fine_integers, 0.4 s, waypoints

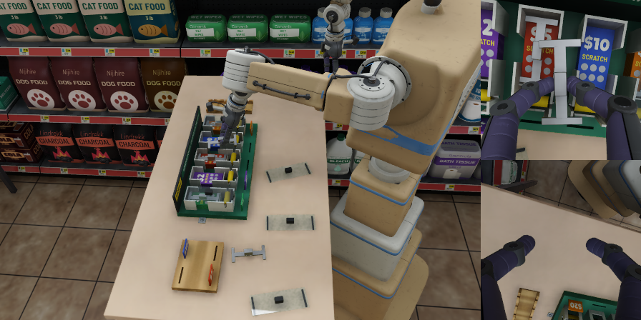R 326 -190 177, 0 0 -100, -70 71 1, 54, tips 0 -36 146, 0 35 146. L 497 220 107, 30 19 -93, 64 -77 5, 7, tips 0 12 146, 0 -12 146. Base. Camera -189 956 1051, 44 -53 -72, -80 -59 -6
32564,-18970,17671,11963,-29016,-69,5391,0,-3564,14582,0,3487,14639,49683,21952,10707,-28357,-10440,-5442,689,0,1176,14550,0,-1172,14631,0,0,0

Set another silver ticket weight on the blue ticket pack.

32573,-19048,17654,11959,-28999,-59,5410,0,-3514,14576,0,3566,14645,55242,19151,9107,-28708,-7760,-6247,0,0,-734,13609,0,1814,12938,3,1,-3
